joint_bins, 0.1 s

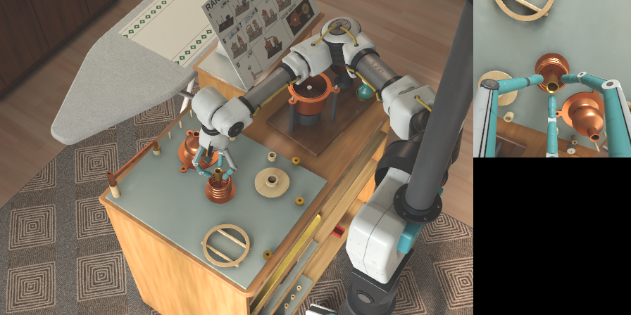R joints 82 35 -98 108 79 -80 80, 543 -87 114, 0 0 -100, 100 -10 0, 36, tips 0 -24 200, 21 12 199, -21 12 200. Torso joints 436. Base. Camera -146 678 1615, 37 -45 -81, -81 -58 -4

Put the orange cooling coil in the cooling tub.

128 128 128 128 128 128 128 52 128 128 128 128 128 128 128 128 128 128 128 128 128
